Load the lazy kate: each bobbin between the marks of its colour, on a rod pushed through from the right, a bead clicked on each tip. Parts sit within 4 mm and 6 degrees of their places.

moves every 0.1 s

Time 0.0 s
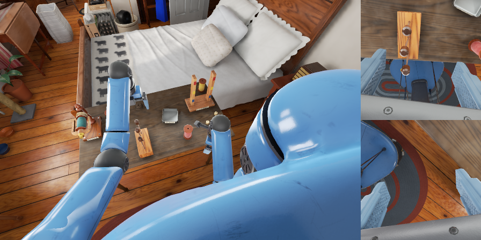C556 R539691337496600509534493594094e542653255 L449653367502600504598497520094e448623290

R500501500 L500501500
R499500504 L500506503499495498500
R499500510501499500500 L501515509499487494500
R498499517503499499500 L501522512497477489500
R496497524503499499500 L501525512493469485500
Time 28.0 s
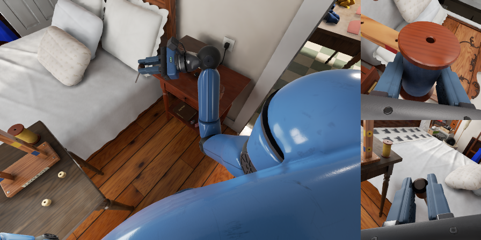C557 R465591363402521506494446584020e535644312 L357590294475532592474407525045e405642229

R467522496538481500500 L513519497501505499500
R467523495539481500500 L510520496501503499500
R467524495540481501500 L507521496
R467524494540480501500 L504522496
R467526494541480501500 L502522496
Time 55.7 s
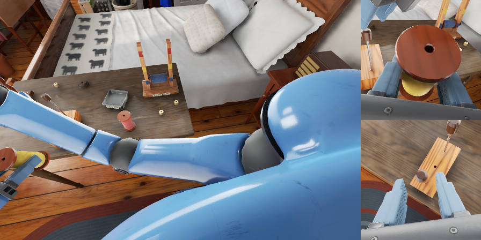C556 R373611328455581537564501576042e464609292 L394608293526526593596500473048e430653225

R493518506500500501500
R493517505
R494516504
R495513504
R497510503
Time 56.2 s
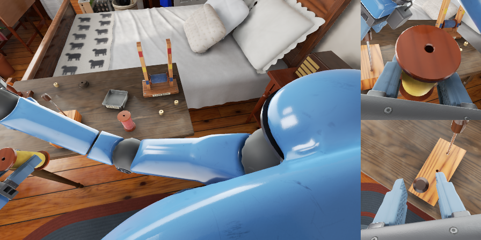C556 R370619331455581537564501576042e465610292 L394608293526526593596500473048e430653225

R498506502
hold
R500501500
R501501499500500500460
R501501499500500500460
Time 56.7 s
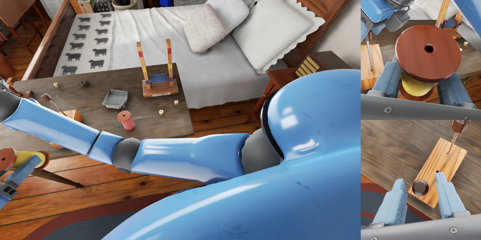C556 R370621332454581537564501576042e466610293 L394608293526526593596500473048e430653225

R500501500500500500460
hold
R500500500500500500470
hold
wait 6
R500502501
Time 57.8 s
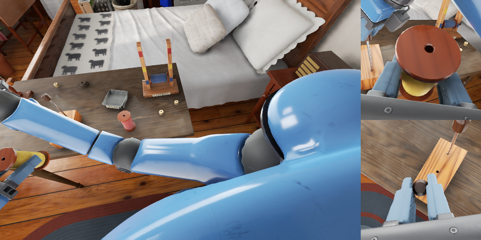C556 R369621332454581537564501576020e465610293 L394608293526526593596500473048e430653225

hold
hold
hold
R500493500 L501501505502502505500
R501483500 L503502512505504512500
R501472500 L506502518507507518500
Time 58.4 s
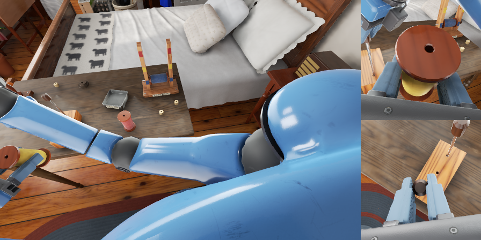C556 R369617332455581537564501576020e465608293 L394608295526525593595509471048e431653225

R502464502 L509502523509508522500
R506458508499501501500 L511502525510508524500
R511456516497503503500 L512502525510508525500
R519459528495505505500 L513502526510508526500
R526465540494507506500 L513502526511508525500
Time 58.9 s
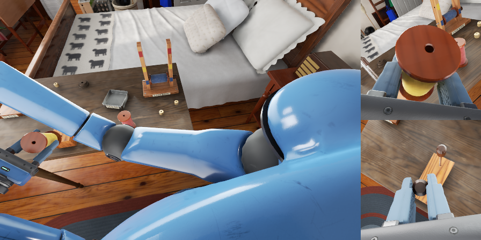C556 R374595339452580536568507573020e462599300 L400609309531521593574556463048e433654228

R531475548493508507500 L514501526511507525500
R534483550492509508500 L515501526510507526500
R535490550492509508500 L515501525510507526500
R536494550492509508500 L515501524511507525500
R538496550492509509500 L516501524511506525500
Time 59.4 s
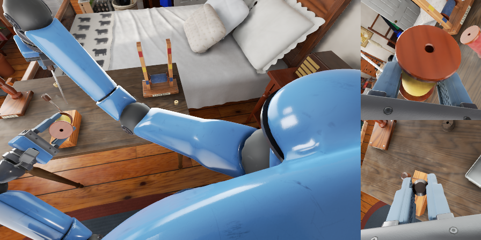C556 R393585366446578532576528559020e471599318 L408609323535517592533590471048e434653231

R539498550492509509500 L517502525511506526500
R540500549492509508500 L517502525511506526500
R541501548493509508500 L517501525510506525500
R542501547493509509500 L517501524510506525500
R543502546492509509500 L517501524511506526500
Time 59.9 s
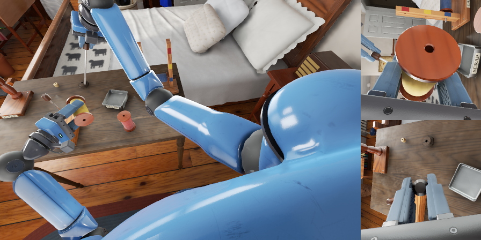C556 R416585393439573531578549540020e487602335 L418610338538516591483598490048e434653237

R544503544492509508500 L518502524511506526500
R545504544492510508500 L518502524511506526500
R546505542492510509500 L518502524511506526500
R548506540493509509500 L518502524511506525500
R549508538493509509500 L519502523511506525500
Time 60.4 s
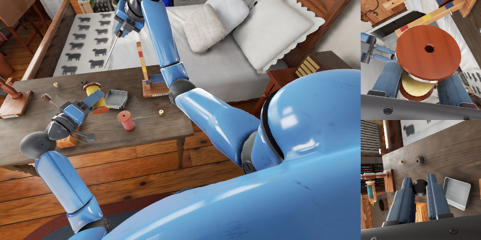C556 R441587417433567532573566517020e506604347 L428610352541516590439578514048e435651243

R550509536492510509500 L519503523511505526500
R552511533491509509500 L519503523511505526500
R554513530491509509500 L519503523511505526500
R555516526491509510500 L519503523511505526500
R556518521491508509500 L519503523511505526500
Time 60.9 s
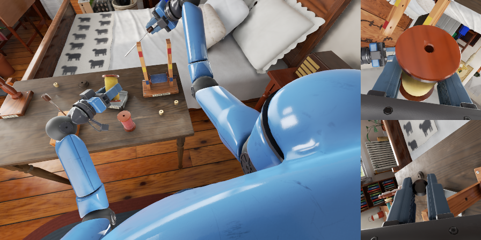C556 R468592434428560533563578495020e526606352 L438612364542517589414539533048e437649251

R557520517491508509500 L519503523512505525500
R557522514491508509500 L520504523511505525500
R557524510490508509500 L520504522511505526500
R557524507490508510500 L520505522511505526500
R557526504490508510500 L521506522512505526500
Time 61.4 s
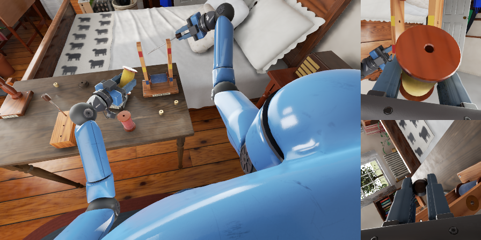C556 R503605442422552535543585469020e546612350 L450614378542518589413481545048e439646259

R557527501489507510500 L521507521511505526500
R556528496489506510500 L520508521511504526500
R555527492489506510500 L520509521512504525500
R549527487489505510500 L521510520512504525500
R542526482489503509500 L522512519511504526500
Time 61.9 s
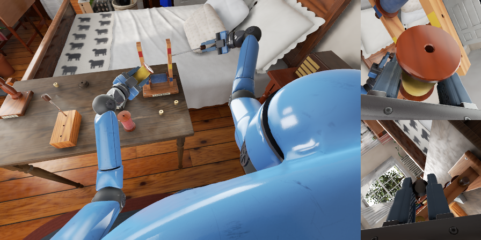C556 R533620439416543534521582447020e562617344 L462618390541518589439433542048e444643266

R530523479491501508500 L521513520511504526500
R517519479493500507500 L521513519512504526500
R502513484495500505500 L521513519512504526500
R491507489497499503500 L520513518511503525500
R487504493498499501500 L516511514509502520500
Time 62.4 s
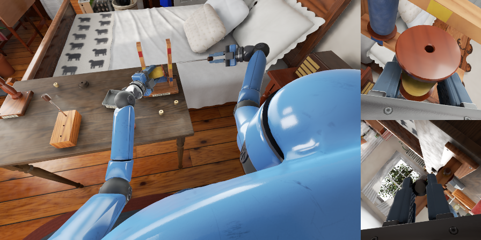C556 R540629430412537530511577437020e565623338 L474625401539518590483405526048e449639272

R489501496 L511508509506502514500
L506504504503501507500
L502501501501500502500
hold
hold
R499501500
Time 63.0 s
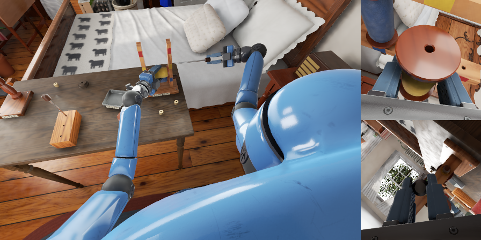C556 R537629429412537529511577437020e564625337 L477627404538518591497402521048e451638273

hold
R499501500 L499501500
R499501500
hold
hold
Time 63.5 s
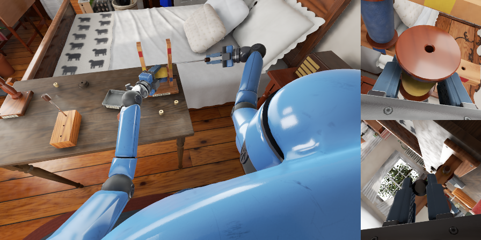C556 R537629429412537529511577437020e564625337 L477627404538518591496402521048e451638273

R499500498 L498501510
R498499497 L496502520500500501500
R497499498 L495503524
R496500499 L495504523
R495501499 L495503523
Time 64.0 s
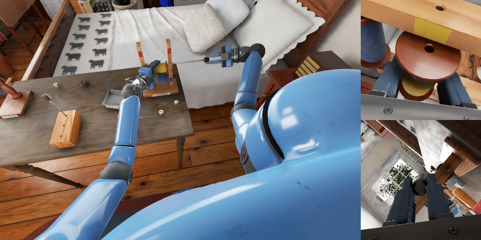C556 R536629428412537529511576437020e563626337 L475628414538518591497402520048e450631281

R495501499 L496503521
R496501499 L497502513
R496500498
R495500498
R495500499
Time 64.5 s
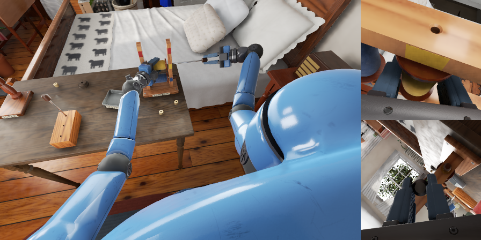C556 R533629428412537530511577437020e561627336 L474629420537518591497402521048e450626287

R496501499
hold
hold
hold
hold
R493500499 L500500500
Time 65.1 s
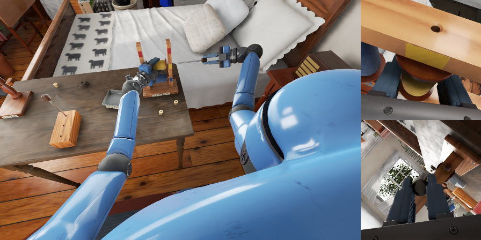C556 R533629428412537530511577437020e561627336 L474629420537518591497402521048e450626287

R488501498 L500500500500501500500
R485501498
R483501497 L499501500
R477501496 L500501500
R470501495 L501500500
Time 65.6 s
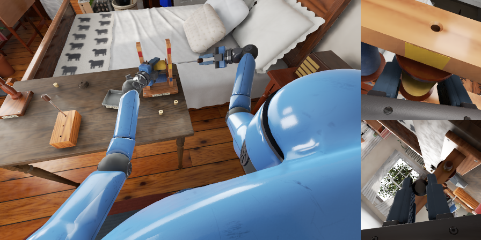C556 R526629426412537530511576436020e558629334 L474629420538518591498402521048e449625287

R467500494 L501500500
R466501494
R466501494
R468501494
R472501494
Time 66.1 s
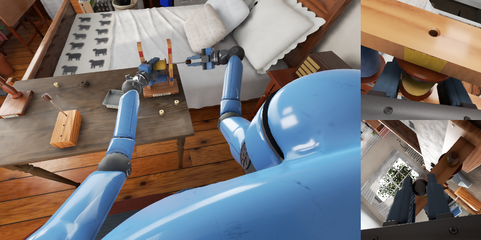C556 R510629424412537530511577437021e551633331 L474629420538518591497402521048e450625287

R477501495
R481501496
R484501497 L504501500500500500500
R485500497
R485500497
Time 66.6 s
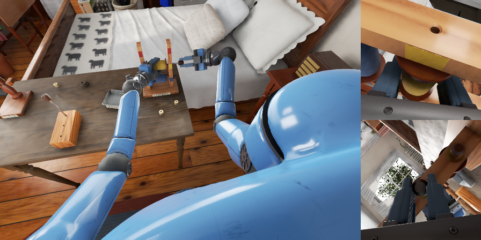C556 R502629422412537530511577437020e547635330 L474629420537518591497402521048e450626287

R483501496
R480501496
R481501496
R484500497
R488500497
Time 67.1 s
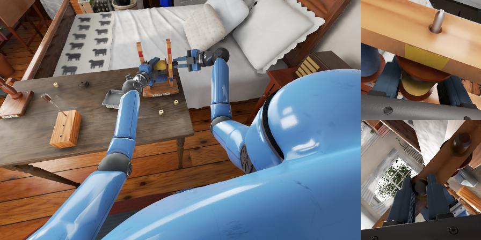C556 R494629421412538530511577437020e543636329 L474629420537518591497402521048e450626287

R491501498 L503500500
L500500499
L498501499
L497501499
hold
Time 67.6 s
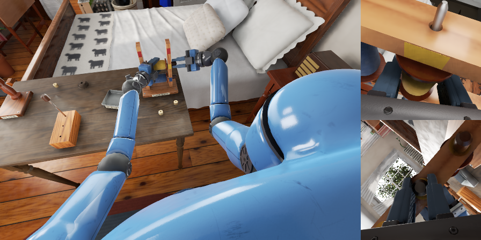C556 R493629421412537530511577437020e542636328 L474629420538518591498402521048e449625287

hold
L494501498
L491501498
L491501498500500500500
hold
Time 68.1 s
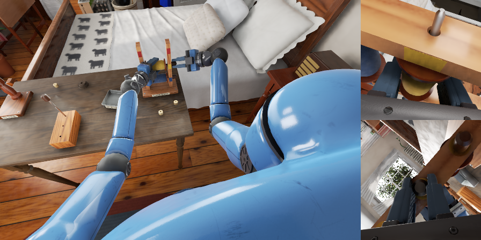C556 R493629421412537530511577437020e542636328 L473629420539518590498402521048e448626287

L496501499
L497501500
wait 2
L500501500
L503501500
L503501500500501500500
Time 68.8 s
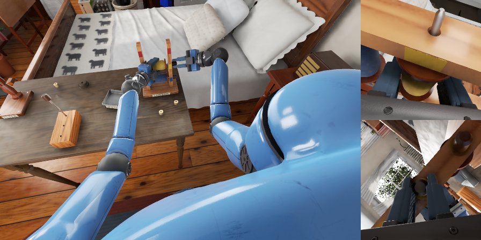C556 R493629421412538530511577437020e543636328 L473629420538518591498402521048e449626287

hold
hold
L500500499
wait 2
L502501500
L504501501
L505501500
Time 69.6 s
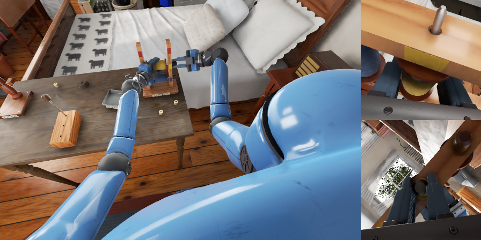C556 R493629421412538530511577437020e543636328 L474629420538519590498402521048e449625287

hold
L500501499
L498501499
L497501499
hold
hold
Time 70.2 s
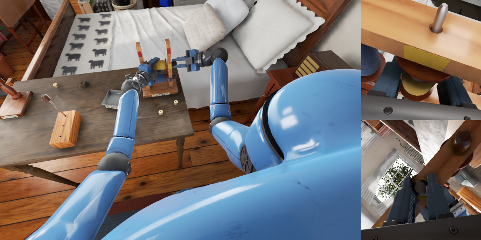C556 R493629421412537530511577437020e542636328 L474629420539518590498402521048e449625287

L498501499500500501516
hold
L498501499500500500500
hold
hold
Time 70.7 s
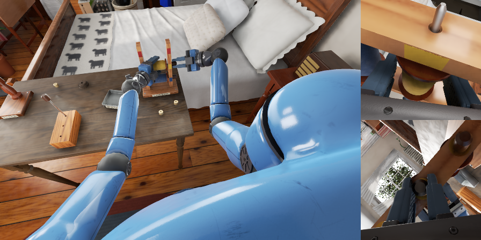C556 R493629421413538530511577437020e542636328 L474629420539519590499402521064e449625287

hold
R494501498500499501518
R498501499
R499500500500500500500
R499500500500500500500
hold
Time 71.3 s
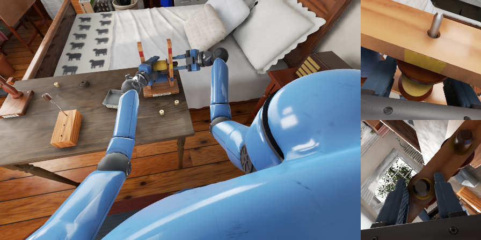C556 R494629421412538530511577437038e544636329 L474629420539519590498402521064e450625287

hold
hold
hold
hold
hold
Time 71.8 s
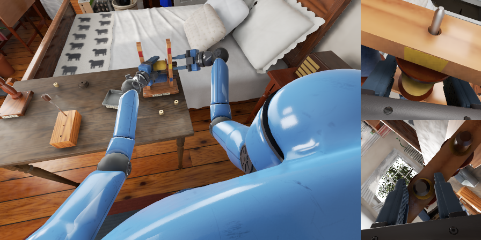C556 R494629421412537530511577437038e543636329 L474629420539519590498402521064e449625287

hold
hold
R501501499
hold
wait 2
R507499499 L497499493
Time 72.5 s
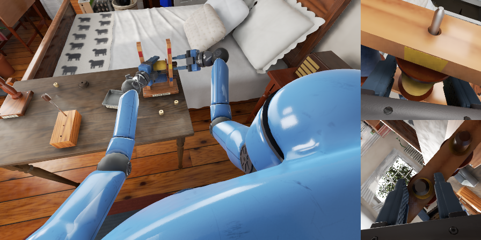C556 R494629421412537530511577437038e543636328 L474629420539519590498402521064e449625287

R515497498500500500504 L494498484
R523493494501499499500 L490496474
R525490488502498498500 L486494467500500499500
R513489475507495494500 L482492461498499495500
R495490463511491490500 L478491455495497490500
